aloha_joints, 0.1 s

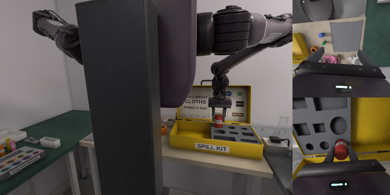R joints 98 48 -123 92 -62 4 139, 495 -285 116, 0 0 -100, 8 100 0, 41. L joints 144 59 -139 117 -78 21 124, 419 311 311, 0 0 -100, 26 97 0, 110. Torso joints 815. Base. Camera -410 -133 450, 94 27 -22, 27 -96 -5
[2.507, 1.038, -2.435, 2.046, -1.366, 0.369, 2.161, 1.00, 1.702, 0.832, -2.148, 1.606, -1.082, 0.068, 2.420, 0.37, 0.815, 0.000, 0.000, 0.000]

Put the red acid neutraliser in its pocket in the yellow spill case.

[2.507, 1.039, -2.435, 2.046, -1.366, 0.369, 2.161, 1.00, 1.690, 0.831, -2.149, 1.602, -1.072, 0.062, 2.417, 0.30, 0.815, 0.000, 0.000, 0.000]
